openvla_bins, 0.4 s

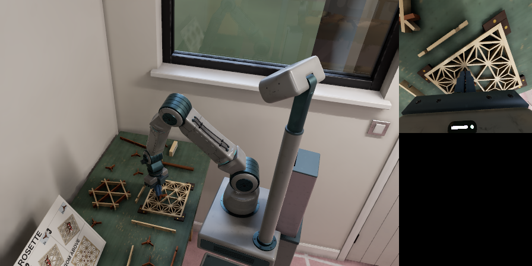R -196 284 1580, 4 84 54, 64 -44 63, 2. Base. Camera 2064, 5 -80 -59

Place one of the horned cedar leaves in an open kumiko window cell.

124 131 132 128 128 128 0 128 128 128
